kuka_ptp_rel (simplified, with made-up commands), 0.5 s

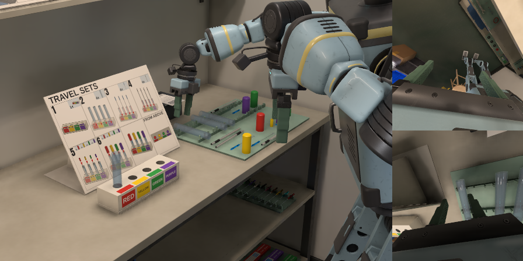R joints 89 55 -97 65 99 -64 41, 541 -450 92, 10 16 -98, -54 -82 -19, 47. L joints 117 76 -76 134 -66 108 -117, 280 324 381, 0 0 -100, 0 -100 0, 110. Torso joints 502. Base. Camera 385 1348 807, 5 -92 -40, -100 -6 1

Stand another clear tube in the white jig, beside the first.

R: PTP_REL {A1 -5.75, A2 -6.57, A3 2.18, A4 -13.86, A5 2.65, A6 2.16, A7 -8.44}
R: GRIP(34.2)
L: PTP_REL {A1 0.03, A2 0.05, A3 0.02, A4 0.06, A5 0.04, A6 0.00, A7 0.02}
